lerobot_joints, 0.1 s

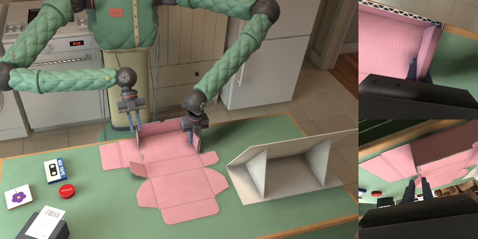R joints 71 36 -82 118 39 -83 81, 762 -23 99, 60 8 -80, -4 100 7, 18. L joints 101 41 -122 101 93 -64 62, 783 218 18, 0 0 -100, -8 100 0, 9. Torso joints 722. Base. Camera 1851 -88 1092, -74 17 -66, 20 98 3
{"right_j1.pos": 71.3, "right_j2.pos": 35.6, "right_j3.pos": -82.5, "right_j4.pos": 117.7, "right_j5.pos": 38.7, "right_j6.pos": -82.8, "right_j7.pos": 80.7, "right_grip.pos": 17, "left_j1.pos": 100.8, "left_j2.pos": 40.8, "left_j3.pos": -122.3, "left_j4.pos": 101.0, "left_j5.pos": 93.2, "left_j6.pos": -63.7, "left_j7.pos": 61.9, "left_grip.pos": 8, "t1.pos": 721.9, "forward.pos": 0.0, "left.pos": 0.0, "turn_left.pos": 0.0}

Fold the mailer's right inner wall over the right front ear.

{"right_j1.pos": 69.1, "right_j2.pos": 43.6, "right_j3.pos": -75.9, "right_j4.pos": 116.1, "right_j5.pos": 57.6, "right_j6.pos": -70.3, "right_j7.pos": 71.4, "right_grip.pos": 0, "left_j1.pos": 100.8, "left_j2.pos": 40.8, "left_j3.pos": -122.2, "left_j4.pos": 100.9, "left_j5.pos": 93.3, "left_j6.pos": -63.7, "left_j7.pos": 61.8, "left_grip.pos": 0, "t1.pos": 721.0, "forward.pos": 0.0, "left.pos": 0.0, "turn_left.pos": 0.0}
